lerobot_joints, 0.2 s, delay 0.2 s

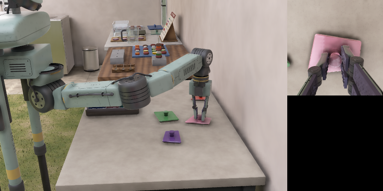R joints 28 98 -85 79 -83 97 -20, 806 117 853, 0 0 -100, 95 -31 0, 20. Torso joints 581. Base. Camera 625 -1129 1409, -4 94 -35, 100 3 -4
{"j1.pos": 28.5, "j2.pos": 98.0, "j3.pos": -84.7, "j4.pos": 79.1, "j5.pos": -83.2, "j6.pos": 96.8, "j7.pos": -20.4, "grip.pos": 16, "t1.pos": 581.1, "forward.pos": 0.0, "left.pos": 0.0, "turn_left.pos": 0.0}

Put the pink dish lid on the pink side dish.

{"j1.pos": 28.3, "j2.pos": 101.5, "j3.pos": -82.2, "j4.pos": 78.5, "j5.pos": -80.2, "j6.pos": 100.0, "j7.pos": -18.4, "grip.pos": 0, "t1.pos": 581.1, "forward.pos": -0.2, "left.pos": 0.0, "turn_left.pos": 0.0}
